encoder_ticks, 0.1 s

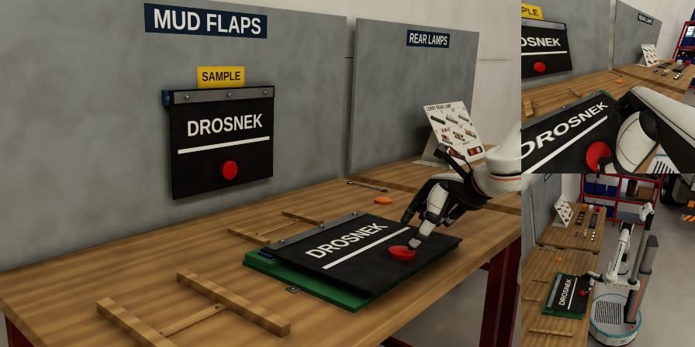R joints -77 12 125 -81 86 154, 374 354 94, 53 19 -82, 49 -86 11, 59, tips 7 10 175, 21 117 178, 9 62 105, -14 57 94, -30 56 84. Torso joints 507. Base. Camera -101 1318 460, 68 -70 -23, -71 -70 1
1176,2180,3473,1131,3028,3803,59,7,10,175,21,117,178,9,62,105,-14,57,94,-30,56,84,507,0,0,2048

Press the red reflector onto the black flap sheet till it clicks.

1161,2112,3478,1127,3091,3733,56,19,13,176,21,116,178,9,62,104,-14,57,93,-30,56,84,508,0,0,2048
